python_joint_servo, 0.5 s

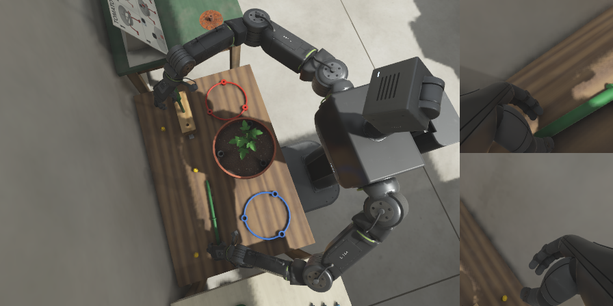R joints 81 63 -69 88 80 -65 9, 598 -347 392, 0 0 -100, 96 27 0, 26, tips 13 20 104, 20 59 105, 5 58 105, -8 34 56, -18 33 50. L joints 46 35 -76 63 46 -25 43, 594 208 29, -1 -20 -98, -100 6 0, 33, tips 13 -16 104, 20 -61 105, 5 -62 105, -9 -34 55, -18 -33 50. Torso joints 688. Base. Camera 495 106 1267, -6 -23 -97, -96 29 -1
right.servo_j([1.407, 1.106, -1.213, 1.539, 1.396, -1.137, 0.152])
right.gripper.move(0.026)
right.move_thumb(0.013, 0.020, 0.104)
right.move_index(0.020, 0.059, 0.105)
right.move_middle(0.005, 0.058, 0.105)
right.move_ring(-0.008, 0.034, 0.056)
right.move_little(-0.018, 0.033, 0.050)
left.servo_j([0.798, 0.614, -1.334, 1.094, 0.801, -0.444, 0.757])
left.gripper.move(0.033)
left.move_thumb(0.013, -0.016, 0.104)
left.move_index(0.020, -0.061, 0.105)
left.move_middle(0.005, -0.062, 0.105)
left.move_ring(-0.009, -0.034, 0.055)
left.move_little(-0.018, -0.033, 0.050)
torso.move(0.688)
base.move(0.000, 0.000, 0.000)

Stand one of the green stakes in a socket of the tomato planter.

right.gripper.move(0.025)
right.move_ring(-0.008, 0.034, 0.055)
right.move_little(-0.018, 0.033, 0.049)
left.servo_j([0.799, 0.367, -1.291, 1.185, 0.320, -0.889, 1.114])
left.move_index(0.020, -0.061, 0.106)
left.move_little(-0.017, -0.033, 0.050)
